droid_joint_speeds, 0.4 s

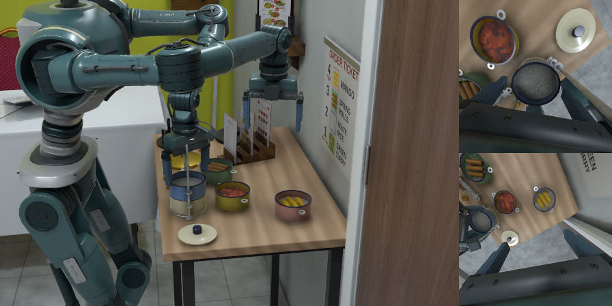R joints 99 28 -96 83 -82 89 -27, 519 -119 272, 0 1 -100, 99 -13 0, 110. L joints 93 1 -116 107 -95 64 -119, 302 -47 103, 0 0 -100, -72 -70 0, 110. Torso joints 460. Base. Camera 463 -1502 812, -3 91 -41, 100 3 -1

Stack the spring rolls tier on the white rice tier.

[0.00, 0.00, 0.00, 0.00, 0.00, 0.00, 0.00, 0.00, 0.30, 0.40, 0.21, 0.31, 0.27, 0.20, 0.43, 0.00, 0.000, 0.000, 0.000, 0.000]
